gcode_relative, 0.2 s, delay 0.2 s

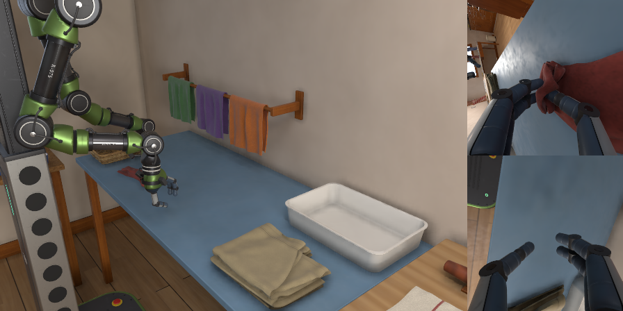R 283 -243 122, 48 20 -85, 78 34 52, 34, tips 0 -26 146, 12 25 146, -12 25 146. L 387 141 34, -31 -70 -65, 26 59 -76, 0, tips 0 6 141, 12 -11 145, -12 -10 145. Base. Camera -290 -1441 811, 54 75 -38, 80 -59 -3

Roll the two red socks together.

T1 G91 G1 X0.0 Y0.0 Z0.0 A0.0 B0.0 C0.0 S34.1
T2 G91 G1 X-0.3 Y0.1 Z0.2 A-0.1 B0.1 C0.0 S0.0
T2 M100 (thumb) 0.0 -1.0 0.0
